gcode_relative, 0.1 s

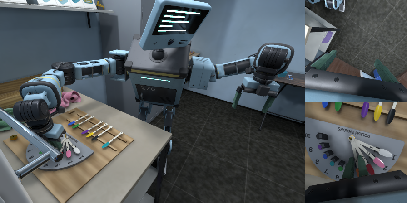R 620 -329 47, -21 -1 -98, -7 100 0, 13. L 391 436 231, 0 0 -100, 0 100 0, 110. Base. Camera 1006 107 548, -86 -12 -50, -17 98 7

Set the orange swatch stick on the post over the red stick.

T1 G91 G1 X0.0 Y0.4 Z5.4 A0.0 B0.0 C0.0 S12.8
